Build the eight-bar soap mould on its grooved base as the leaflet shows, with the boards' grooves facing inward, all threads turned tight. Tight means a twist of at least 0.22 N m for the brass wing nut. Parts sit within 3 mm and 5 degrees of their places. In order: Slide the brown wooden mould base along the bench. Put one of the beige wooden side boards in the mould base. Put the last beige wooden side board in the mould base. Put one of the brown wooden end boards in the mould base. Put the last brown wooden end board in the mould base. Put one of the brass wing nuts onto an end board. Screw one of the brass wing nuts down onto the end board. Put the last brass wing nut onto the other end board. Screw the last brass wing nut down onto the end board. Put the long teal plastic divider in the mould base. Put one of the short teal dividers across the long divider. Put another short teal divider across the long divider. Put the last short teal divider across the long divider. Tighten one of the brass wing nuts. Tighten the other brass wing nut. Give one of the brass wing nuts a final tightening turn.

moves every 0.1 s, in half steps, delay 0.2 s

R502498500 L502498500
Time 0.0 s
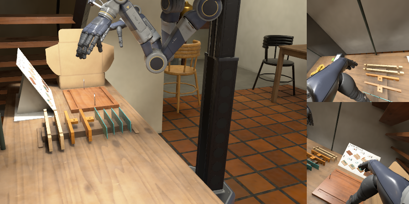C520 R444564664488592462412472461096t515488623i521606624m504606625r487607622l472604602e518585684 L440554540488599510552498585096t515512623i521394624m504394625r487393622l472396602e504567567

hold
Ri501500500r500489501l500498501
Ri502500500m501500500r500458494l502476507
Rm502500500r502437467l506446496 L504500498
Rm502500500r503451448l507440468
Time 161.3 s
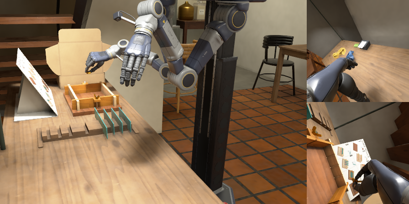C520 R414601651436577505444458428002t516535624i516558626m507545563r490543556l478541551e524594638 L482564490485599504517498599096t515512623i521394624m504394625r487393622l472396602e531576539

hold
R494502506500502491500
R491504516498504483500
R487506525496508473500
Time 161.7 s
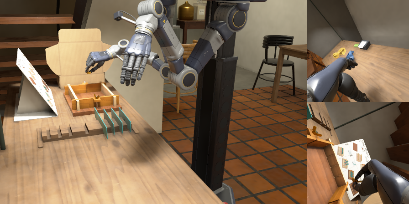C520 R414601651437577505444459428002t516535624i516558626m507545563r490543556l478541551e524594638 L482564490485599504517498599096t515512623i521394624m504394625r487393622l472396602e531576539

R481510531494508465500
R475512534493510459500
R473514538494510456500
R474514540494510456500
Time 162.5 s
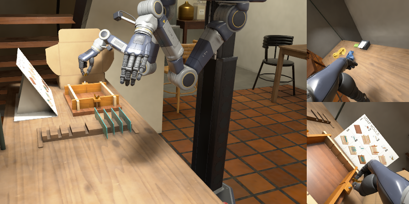C520 R405608665488599502420492440002t515535624i516558626m507545563r490543556l478541551e492592649 L481563490485599504517498599096t515512623i521394624m504394625r487393622l472396602e531576539

R499526506499502493500
R502518501
R503504499500500500500
hold
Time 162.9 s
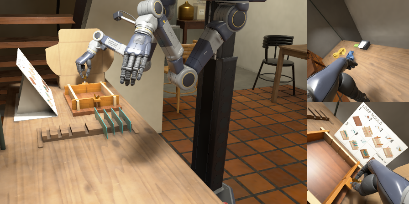C520 R404614668500600500418500443002t515535624i516558626m507545563r490543556l478541551e485590652 L481563490485599504517498599096t515512623i521394624m504394625r487393622l472396602e531576539

hold
R502504501
R502510501
R502512501
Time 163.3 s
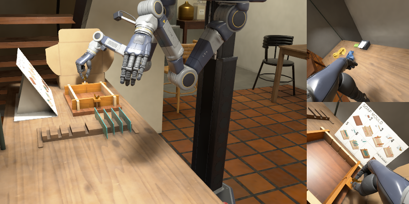C520 R404614668500600500418500443002t515535624i516558626m507545563r490543556l478541551e485590652 L482563490485599504517498599096t515512623i521394624m504394625r487393622l472396602e531576539

R502510501
R503506499
R503504499
R501502498
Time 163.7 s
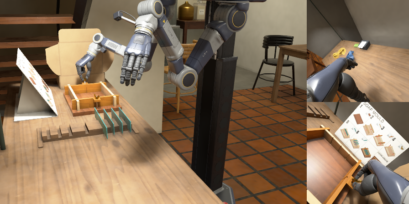C520 R404617668500600500418500443002t515535624i516558626m507545563r490543556l478541551e486590652 L482563490485599504517498599096t515512623i521394624m504394625r487393622l472396602e531576539

hold
R503500499
hold
R502500501
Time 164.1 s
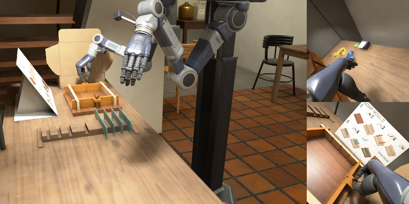C520 R404618668500600500418500443002t515535624i516558625m507545563r490543556l478541551e486590652 L482563490485599504517498599096t515512623i521394624m504394625r487393622l472396602e531576539

R504500502
R502502501
R503504499
hold
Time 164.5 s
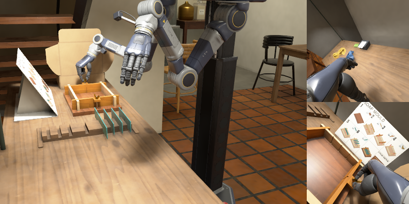C520 R404618668500600500418500442002t516535624i516558626m507545563r490543556l478541551e486590652 L482563490485599504517498599096t515512623i521394624m504394625r487393622l472396602e531576539

hold
hold
R502500501
R502502501t500510497
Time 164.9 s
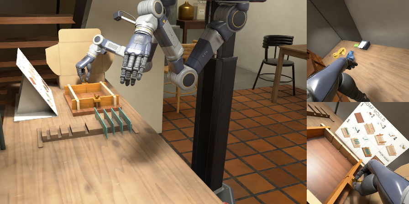C520 R404619668500600500418500443002t516535624i516558625m507545563r490543556l478541551e487590651 L482563490485599504517498599096t515512623i521394624m504394625r487393622l472396602e531576539

R500502500
R503504499500508500500
R502504501500542500500
R502504501500580500500
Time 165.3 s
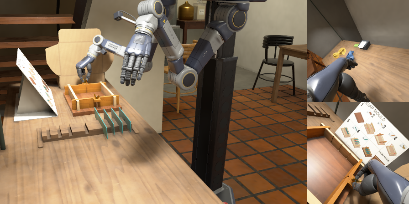C520 R404619668500600500418500443002t516534624i516557625m507545563r490543556l478541551e487590651 L482563490485599504517498599096t515512623i521394624m504394625r487393622l472396602e531576539

R504502502500598500500
R504502502500602500500
R504504502500602500500t504511497
R504502502502600501500
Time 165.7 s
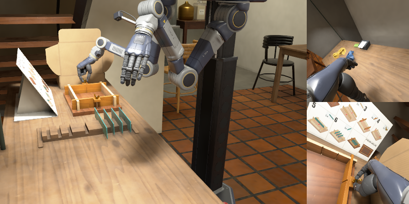C520 R404619668500600499400500498002t513534624i516557625m507545563r490543556l478541551e495593646 L482564490485599504517498599096t515512623i521394624m504394625r487393622l472396602e531576539

R505502503503600499500
R505502503501602498500
R504502500500604500500t505511497i501491497
R504502500500600500500
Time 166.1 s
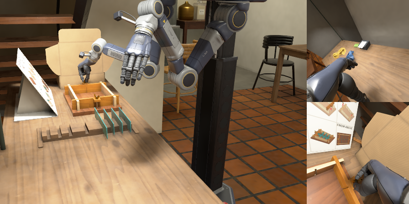C520 R404619668500600499425500566001t513535624i516557625m507545563r490543556l478541551e498594642 L482563490485599504517498599096t515512623i521394624m504394625r487393622l472396602e531576539

R504502500503564499500
R504502500503524499500
R504502500501506498500
Rt506511497
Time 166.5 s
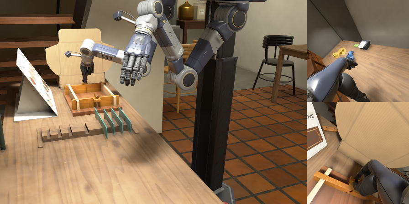C520 R404619668499600500473499596002t513535624i516557625m507545563r490543556l478541551e488591638 L481563490485599504517498599096t515512623i521394624m504394625r487393622l472396602e531576539

Rt505509498i501493498
Rt501503499i500497499
Rt499499500i500501500
Rt499498500i500502500
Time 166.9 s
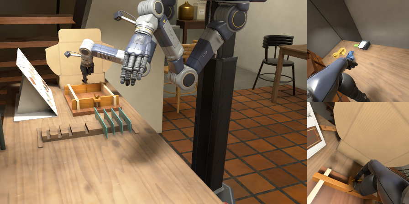C520 R404619668500600501474499597002t514534624i516557625m507545563r490543556l478541551e487591638 L482563490485599504517498599096t515512623i521394624m504394625r487393622l472396602e531576539

Rt500497500i500503500
Rt500496500i499504500
Rt501489500i499512500m500499504r500499502l500499503
Rt501487500i499515500r500498506
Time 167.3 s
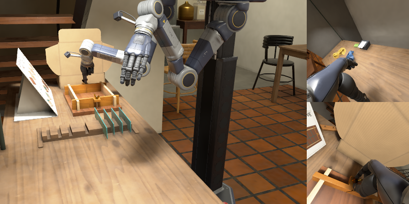C520 R404620668500600500474500597006t513532624i516560626m507545563r490543556l478541551e487591638 L482563490485599504517498599096t515512623i521394624m504394625r487393622l472396602e531576539

Rm500498505r500499504l501497504
Rt501495500m500500506r500497504l501499504
Rm500500506r500498504l501499504
Rm500501505
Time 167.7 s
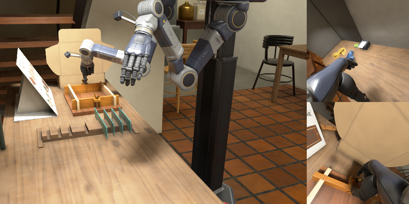C520 R404620668500600500474500597025t514519624i515575626m507543568r490541560l479539555e487591638 L482563490485599504517498599096t515512623i521394624m504394625r487393622l472396602e531576539

R503496499l500500502
R503490490r500501502
R506482481l500500501
R516484484
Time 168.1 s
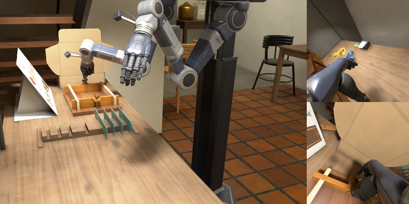C520 R404620668500600500474500597027t515518624i515576626m507544574r490539564l479539559e487591638 L482563490485599504517498599096t515512623i521394624m504394625r487393622l472396602e531576539

R527492492
R528498490
R524500481
R519500474
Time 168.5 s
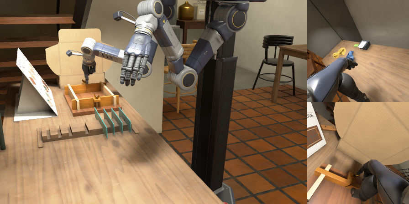C520 R408617665500600501474499597028t515518624i515577626m507544574r490540566l479539559e489592638 L482563490485599504517498599096t515512623i521394624m504394625r487393622l472396602e531576539

R509498471i500496499
R496500470
R487500474i501494499
R478498481i501493500
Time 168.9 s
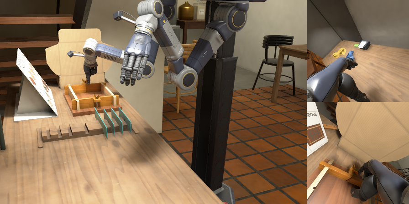C520 R410617660500600501474499597029t515518624i514580625m507544574r490540566l479539559e492592637 L482563490485599504517498599096t515512623i521394624m504394625r487393622l472396602e531576539

R471496491
R470496502i501494500
R470498513i502497500e474490506
R478500524i501500500
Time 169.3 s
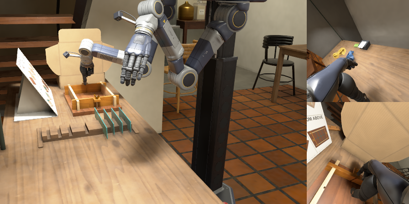C520 R405617657500600500474500597026t515518624i514573625m507544574r490540566l479539559e488591636 L482563490485599504517498599096t515512623i521394624m504394625r487393622l472396602e531576539

R488500530i501503500
R501500532i500505501
R511500531i500507501
R521500525i499508501
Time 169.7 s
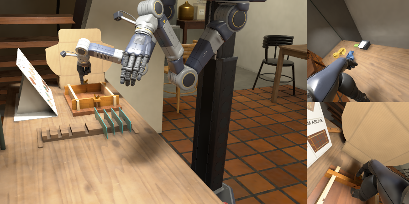C520 R401617661500600500474500597024t515518624i516569624m507544574r490540566l479539559e484590637 L482563490485599504517498599096t515512623i521394624m504394625r487393622l472396602e531576539

R528498515
R534498505i499506500
R534500496
R529500484
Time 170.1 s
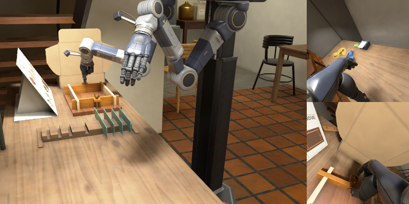C520 R405617666500600500474500596027t515518624i516576626m507544574r490540566l479539559e487591638 L481563490485599504517498599096t515512623i521394624m504394625r487393622l472396602e531576539

R522498473i498500500
R510498469i498497500
R501498469i499495500
R490498472i500493500
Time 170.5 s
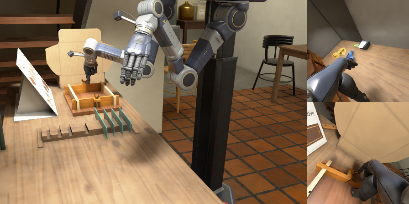C520 R410618662500600501474499597030t515518624i515582625m507544574r490540566l479539559e492592639 L482563490485599504517498599096t515512623i521394624m504394625r487393622l472396602e531576539

R482498479i501492500
R474498486i502491500
R469498494
R469498506i502492499
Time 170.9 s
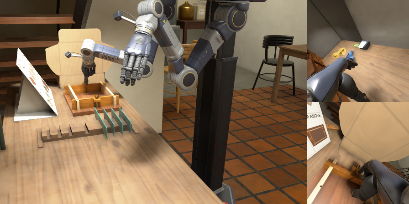C520 R408618658500600501475499597029t515518624i513580626m507544574r490540566l479539559e490592637 L482563490485599504517498599096t515512623i521394624m504394625r487393622l472396602e531576539

R473498517i502495499
R483500527i501500500
R493500533i501503501
R508500532i500505501
